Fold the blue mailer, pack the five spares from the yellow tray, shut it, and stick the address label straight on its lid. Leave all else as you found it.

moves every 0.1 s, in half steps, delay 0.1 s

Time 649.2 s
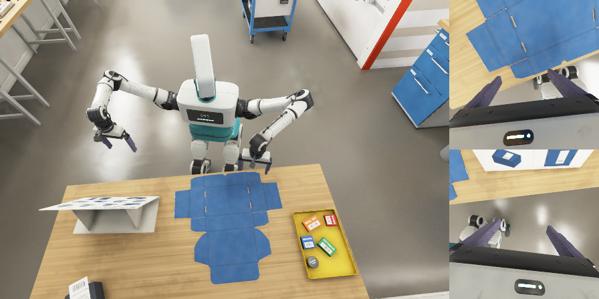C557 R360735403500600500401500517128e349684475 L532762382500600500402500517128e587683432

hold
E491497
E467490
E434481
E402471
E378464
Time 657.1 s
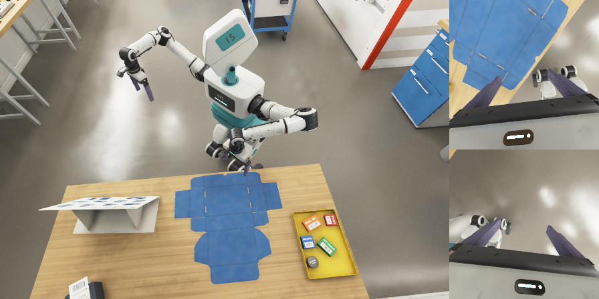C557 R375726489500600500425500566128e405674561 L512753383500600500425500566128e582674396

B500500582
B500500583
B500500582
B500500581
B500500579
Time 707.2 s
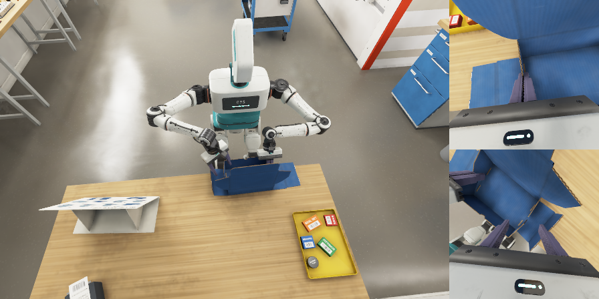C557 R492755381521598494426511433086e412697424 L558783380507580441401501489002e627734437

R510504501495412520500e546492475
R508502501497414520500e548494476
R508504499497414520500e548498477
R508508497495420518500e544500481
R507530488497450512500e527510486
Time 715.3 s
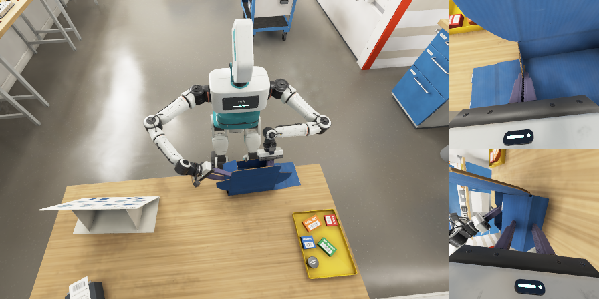C557 R497768376577563510437577492046e400721430 L559783379508581442401500488002e627734436

R514520501492500554500
R508526499490502555500
R505526492482506549500
R503522486471510542500e539440485
R501522480461512535500
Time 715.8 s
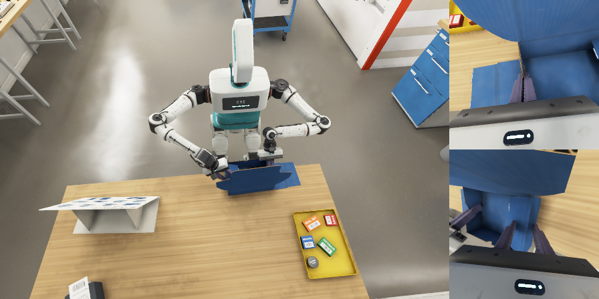C557 R500774376540592498409540488046e412707421 L559783379508581442401500487002e627734436

R500520476454512529500
R502518470450512520500
R503516466447510516500
R501514462445508514500
R501514462443508512500
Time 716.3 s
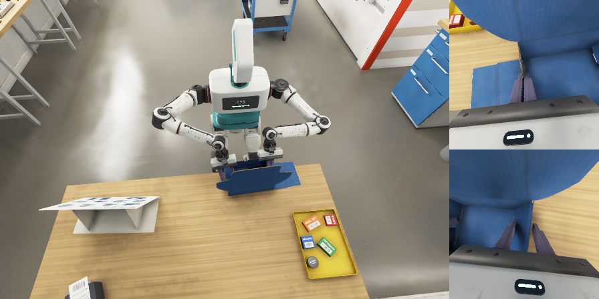C557 R501778369518587454402513486046e420696419 L559783379508581442401501487002e626734436

R499516464443506510500
R496516468447504508500
R498510480466502503500
hold
R498502496498500502500 L500504500
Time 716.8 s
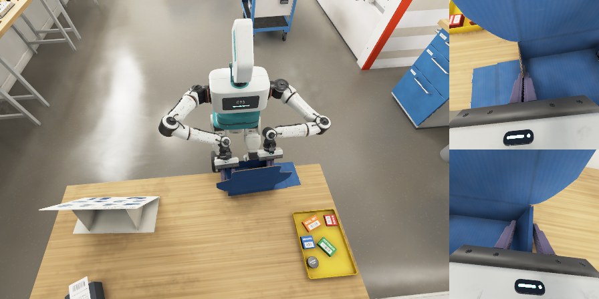C557 R501781362511562422401501487046e427703414 L559783379508581442401501487002e626734436

hold
R498504498500500500460
R490512493500500500460e494498502
R483522491500498502460
R485520491500498502464
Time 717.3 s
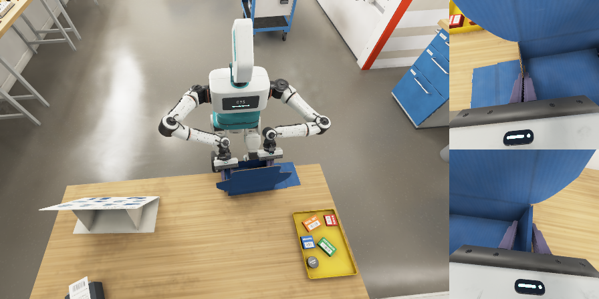C557 R501782361512561422401502485029e427704414 L559783379508581442401500487002e626734436

R484526495
R486528495
hold
R490520495
R492514497
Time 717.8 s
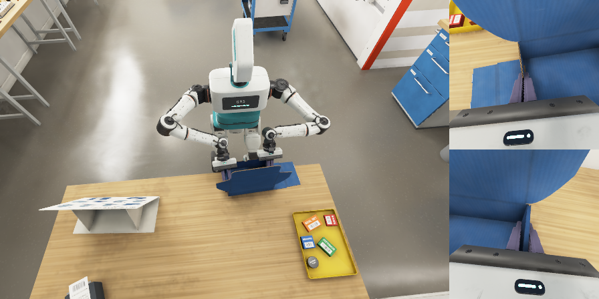C557 R499782360514561422401503485014e425704415 L559783379508581442401501486002e626734436

R498512498
hold
hold
R498522498
R498530498
R498540498
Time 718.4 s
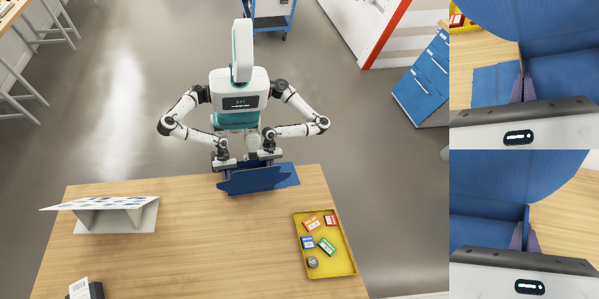C557 R499782360512561422401501485009e425704414 L559783379509581442401501486002e626734436

R498546498
R498548498
hold
hold
R498548498500500500510
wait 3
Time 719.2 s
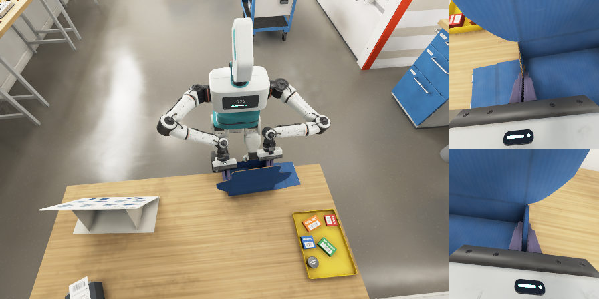C557 R499782360512561422401501485009e425704414 L559783379509581442401501486002e626734436

R498544496
R497536492492502501492
R497536492
hold
hold
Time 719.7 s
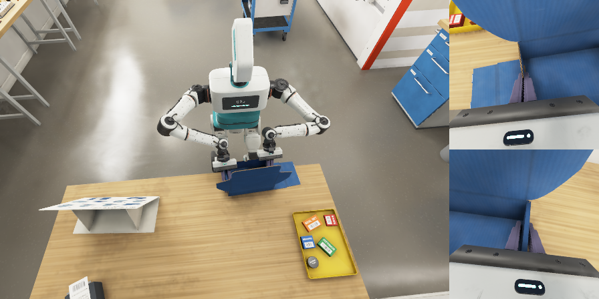C557 R499784361513565425401502485019e425704414 L559783379509581442401501486002e626734436

R497536492490502501500
hold
hold
R499524492e513520491 L500504498502502498540
R499514492e511512493 L500504498502502498540
R499504492 L502504498502502500540
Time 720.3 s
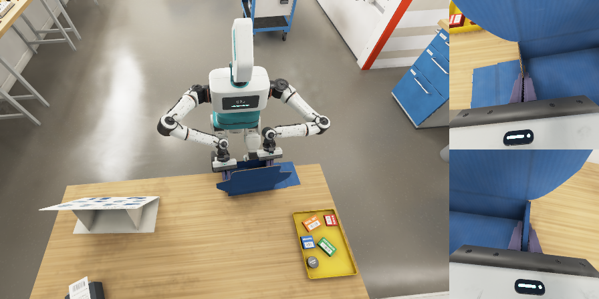C557 R499784361512565425401501485012e425704414 L559783379509581442401501486002e626734436

R499494492 L502498502502502500540
R499488492 L500460526500500500529
R500488494 L502420552502498500500
R500490496 L510404553512498505500
L521408540523500516500
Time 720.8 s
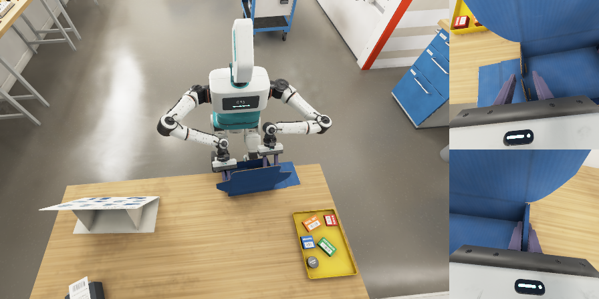C557 R498782360511563423401500486011e425703414 L559775385508581442401500486046e627731436

R500498500 L541436537527504538500
L561464541526506558500
L575492542521504564500
L577518540518504559500
R500504500 L579538540516502555500
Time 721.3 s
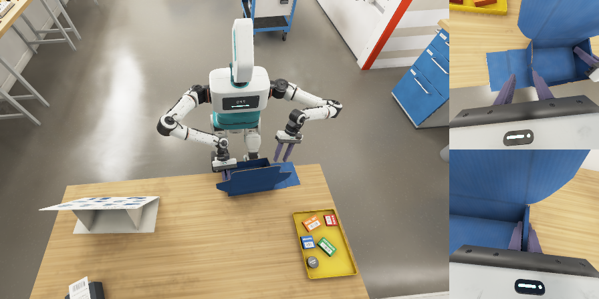C557 R498781360512562422401500486011e425703415 L572760396474588461407467487046e647726463

R500506500 L583546540514500555500
R500508500 L585550538514500553500
R500510500 L588550537512498553500
R500510498 L568538529509498541500
L533518512503500518500
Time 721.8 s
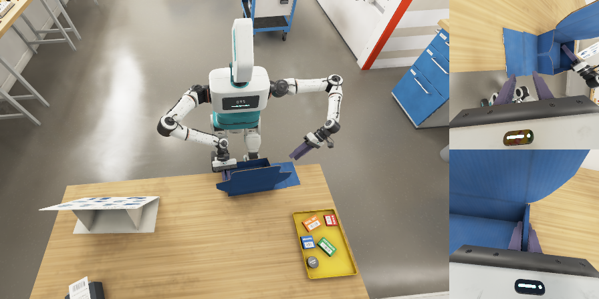C557 R498783360512561422401501486011e425704414 L594773407432568472435427480046e653715499

hold
hold
hold
hold
R500504498498500500489 L520540505500496504500
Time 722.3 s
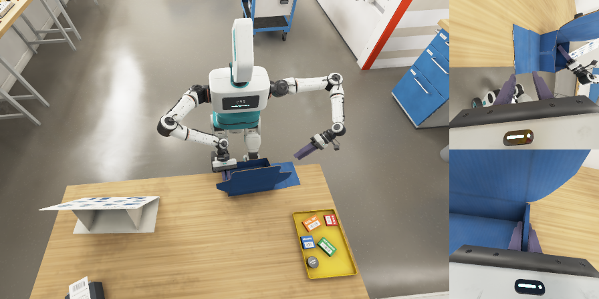C557 R498783360512562423401501485011e425704414 L599775409427563473441422479046e653715500

L539580509497492508500
L536602507
L512598503
L478562498
L454516495
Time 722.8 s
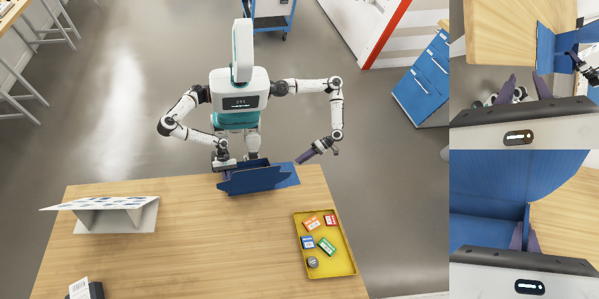C557 R499783360512562423401501485009e425704414 L605794410425559470445420478046e653718497

L460468493
L478436494
L473426492
L457436489
L443452486500504502500
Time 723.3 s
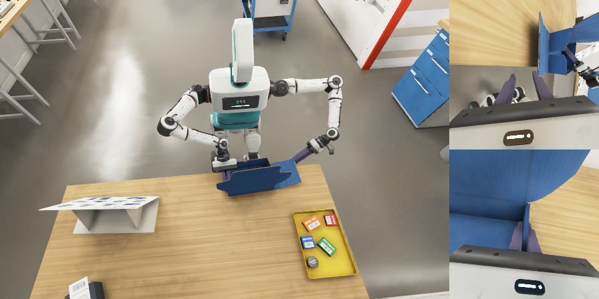C557 R498783360512562423401501485009e425704414 L596786409426560469444420478046e653716498

L435466483500508502500
L432476477500510504500
L434484469500512504500
L437488463500514504500
L441490457500514504500
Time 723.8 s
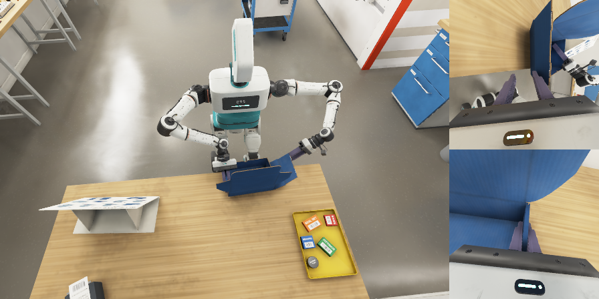C557 R498783360512562423401501486009e425704414 L579776403423559475444419482046e653723490

L447484454500514504500e486536425
L453474452498514502500
L453472452498512498500
L451474452500508494500
L451480454503504486500
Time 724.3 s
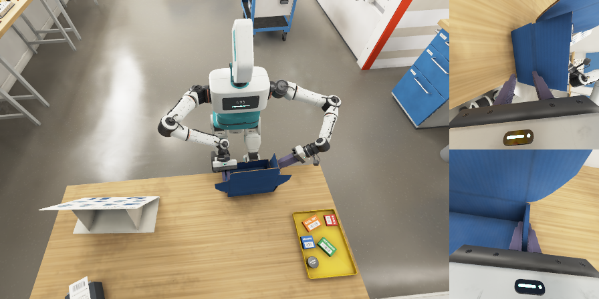C557 R498783360509562422401501489009e426704414 L565771392419557486443418490046e649732470

L453492460504502474500
L460506473505500460500
L465518481506498448500
L473530488502494442500
L491534489496492440500
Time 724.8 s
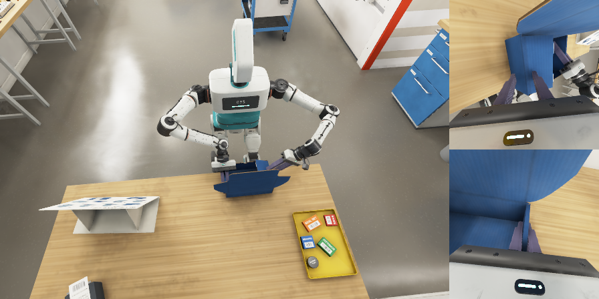C557 R496783359508562422401499489009e426704414 L556769384439579493422439489046e640729450

L501534484482488443500
L506528476468484449500e472470468
L508526471455484457500e483478481
L511522465449488462500
L511518463446490466500
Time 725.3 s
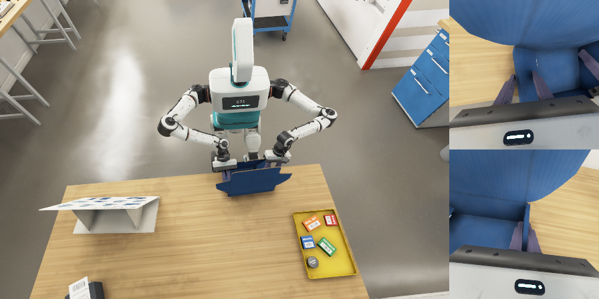C557 R498783360511562423401500486009e426704414 L555776379485594469403480486046e630721438

L511516461444492470500
L515520463444496472500
L516520467446498474500
L509514481465498483500e483526489
Le492504493
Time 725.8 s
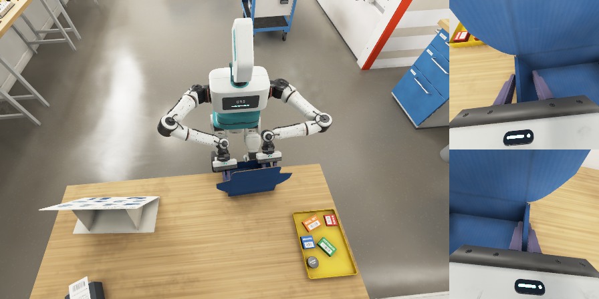C557 R499783360511562422401500486009e426704414 L558780370510566426401500486046e624727433

L502500498498500498500
hold
L504504498500500500460
R498506496 L512512497500500500460
L520522498500500500460
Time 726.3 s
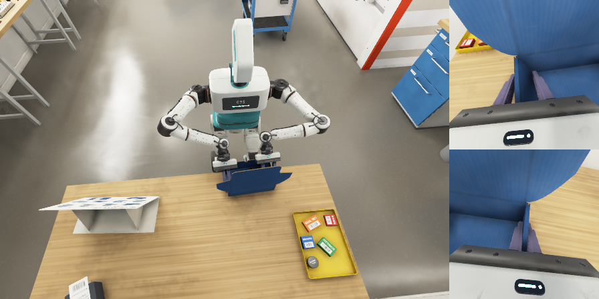C557 R499783360511562422401500486009e426704414 L558781369512562422401501486046e624727432

R498508496 L516524497
R498508496 L514522499502498498463
L514524499
L510524499
L506516498501500492500
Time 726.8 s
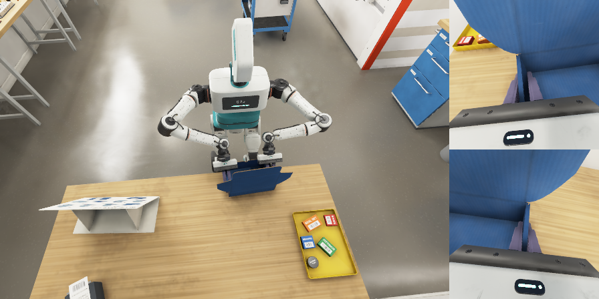C557 R499783360512562423401500485009e426704414 L560782369510562422401498486016e627728435

R496504496 L500508498
R496492496e498490504 L498494498
R496476496e498482506 L498478498
R498460496e493474510 L500462498
R498458500 L500462500
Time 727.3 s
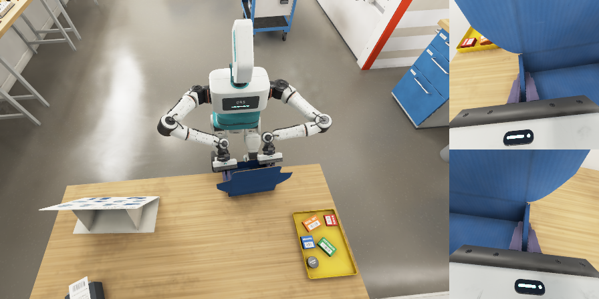C557 R499781360512562422401500485009e425702415 L561780368512562422401501486009e626727434

R498476500 L500480500
hold
R500498498
hold
hold
B507500498
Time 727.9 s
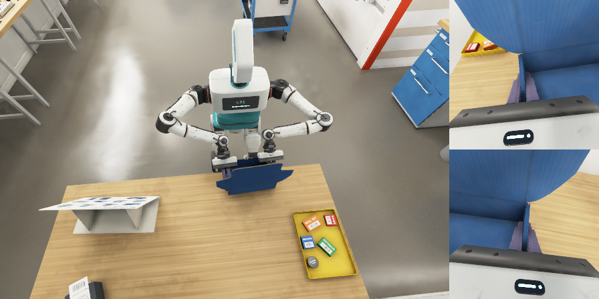C557 R499776360512562422401500485009e425699416 L561775368512561422401500486009e626725434

B520500494
B535500490
B548499487
B556499484
B560499483
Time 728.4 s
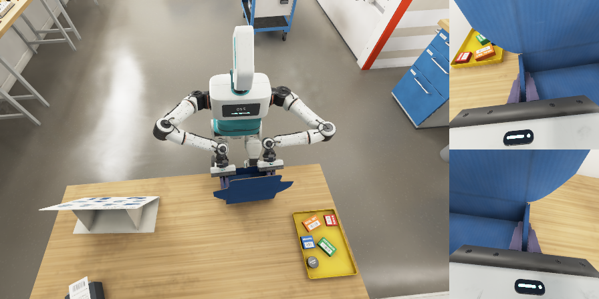C557 R495776344509562422401500489009e423699405 L557775350509561422401500489009e625725418

B559499483
B556499484
B549500486
B538500489
B524500493
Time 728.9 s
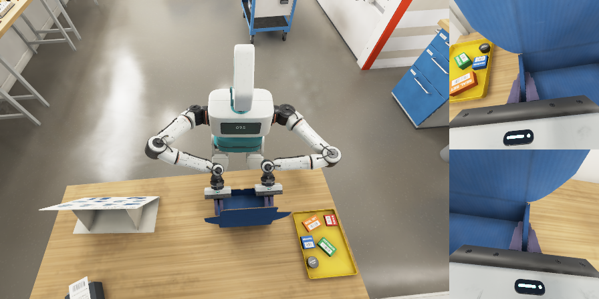C557 R487776315504562422400500495009e419699380 L549776318504562421400500495009e621725380

B510500497
hold
hold
hold
hold
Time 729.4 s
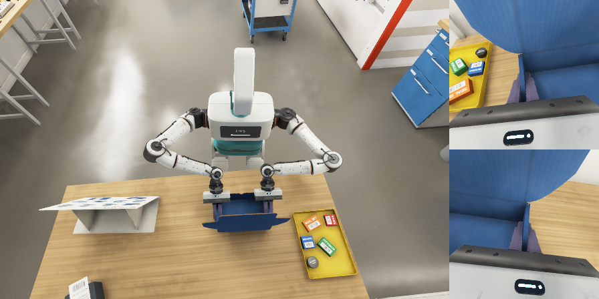C557 R486776311504562421400500495009e418699375 L548775314504561421400500496009e620725373

hold
R490508482500504500500 L489508472500504500500
R477516463500508500500 L477514445500508500500
R473520455500510500500 L472518433500510500500
R473518459500510500500 L474518439500510500500
R483522474e508512492 L485522462e488506490
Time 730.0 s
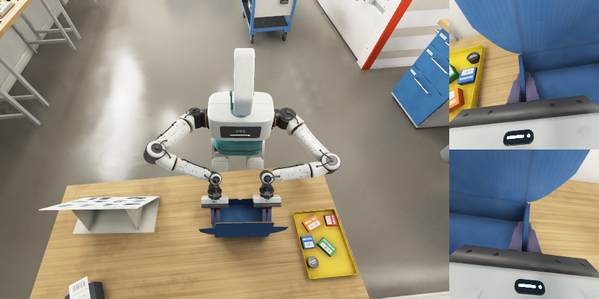C557 R482779305500562422400500500009e418701374 L544778304500562421400500500009e618726371

R494528490e508514492 L494526488e492506494
R500530500e508518492 L500528500
R498528502e504520494 L498528500500502500500
R500534502e508522492 L500534500
R498540502 L500542500
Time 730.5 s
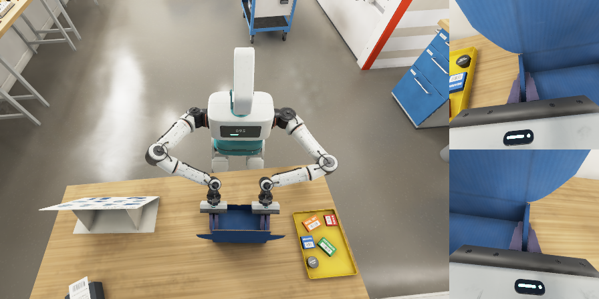C557 R480783301498562422400500502009e419704373 L543782299498562421400500502009e616728370

R498542502
hold
hold
R498542502498502500510 L500542500500502500510
hold
hold
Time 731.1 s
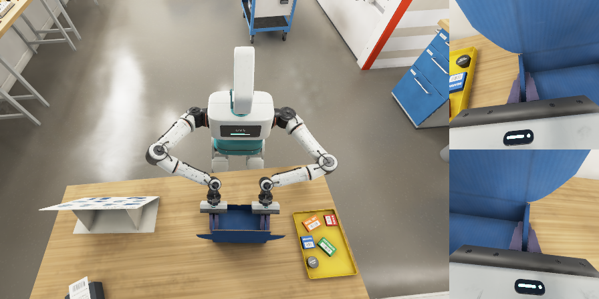C557 R480783301498562422400500503009e419704373 L543782299498562421400500502009e615728370

hold
R498536498 L502532496
R496536496490500502492 L502534496490500500492
R496538496 L502534494
L504536496490500498500
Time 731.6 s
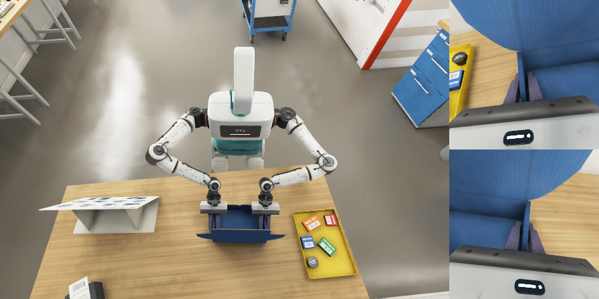C557 R480784302499565424400501502019e419704373 L542784300497565424400499503019e615728370

hold
hold
R496538496490502502500
hold
hold
R498526496490502502519 L500524494490502498519
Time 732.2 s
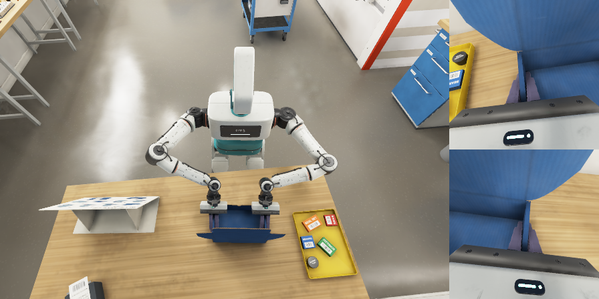C557 R480784302499565424400501502011e419704373 L542784300498565424400499503011e615728370

R498514496 L500512494
R498502496 L500498494488500500500
R496482498492500502500e502490502 L500478496492500500500
R496444504506502502500 L502438504508500500500
R496408514524502501500 L504398516526500499500
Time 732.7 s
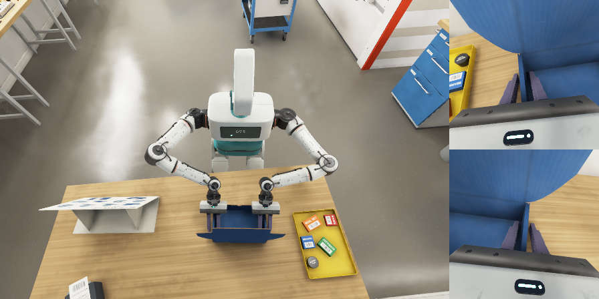C557 R480782302498565424400500503030e418703373 L543781300498566425400500503030e616727370

R491398528536500499500e495452522 L517388530538500499500e506414504
R479406537540500499500e479434543 L535402541544500499500e512420512
R453424549544498497500e473440551 L561422552548500499500
R434436560544498497500 L584440566548500499500
R416460564540500497500 L598460569542500499500
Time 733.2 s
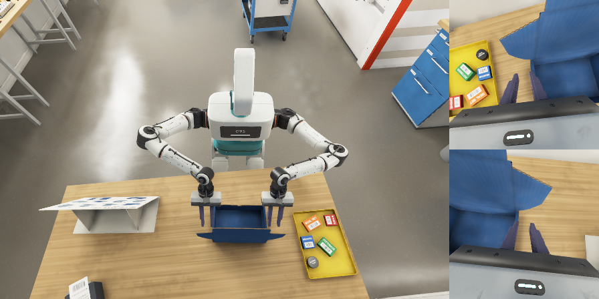C557 R472757311498587451400500503030e413686384 L553756311499589454400500503030e619709372

R404478561530500499500 L606476569534502499500
R398488559524500499500 L608486569526506499500
R396490559524500499500e446516557 L604488565518516500500
R393490557524500501500e453516555 L589494550500538504500
R401490553522500501500e461518549 L575498534482558508500
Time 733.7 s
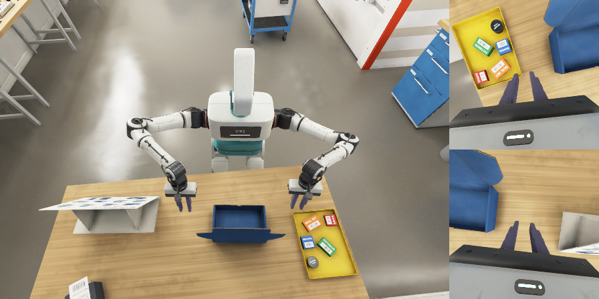C557 R442751328500597477400500503030e395690402 L582750329494597475402498518030e640710393

R439494536 L569502528472568509500
R478500515506500500500 L561500524470568509500
L538500515482542504500
L512500504494514502500
L498502498
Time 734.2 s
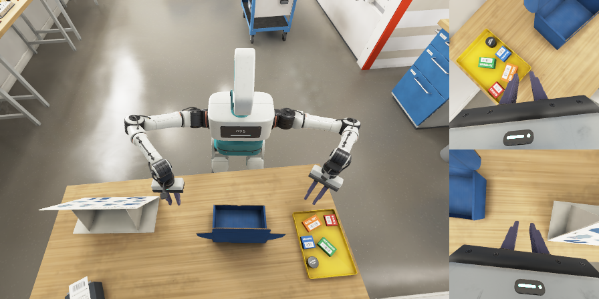C557 R435750333500598483400500503030e391692406 L595750334474590464419500559030e651716416

L500502500500500498500
hold
L500500500500500500500
hold
L504506494502504498540
L519526465512526486540
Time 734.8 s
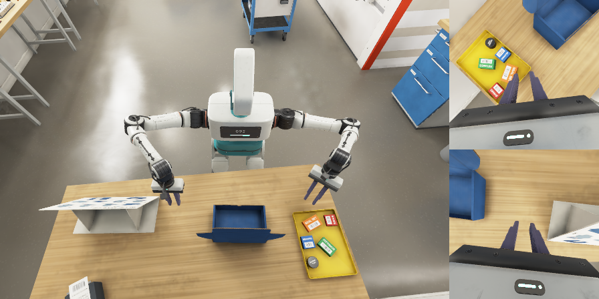C557 R435750333500599483400500503030e391691405 L595750334474590464419500559030e651716417

L534548435521550473540e461488397
L540560419527562469540e443488375
L542554423525560469540e431486380
L527536453515538480525e452496427
hold
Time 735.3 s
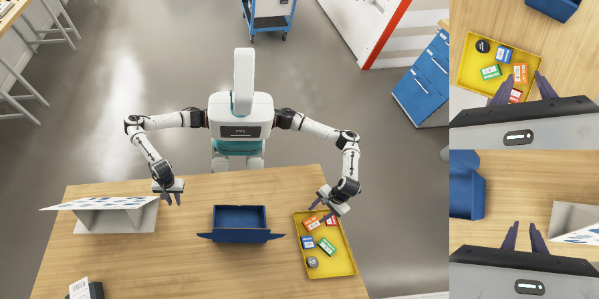C557 R435750333500599483400500503030e391691405 L603761319484598492451499587069e640714392

hold
hold
hold
hold
hold
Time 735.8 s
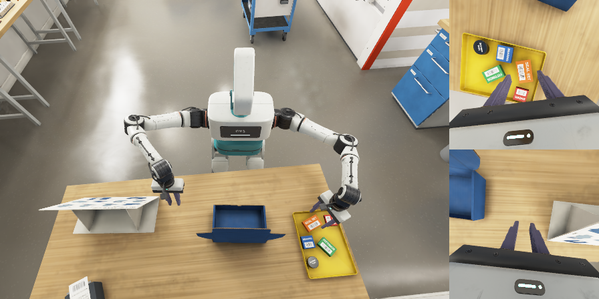C557 R435750333500599483400500503030e391691405 L604763317487599494456500590072e638714389

hold
L500524498
L500548498
L500560500
L500558500
L500554500
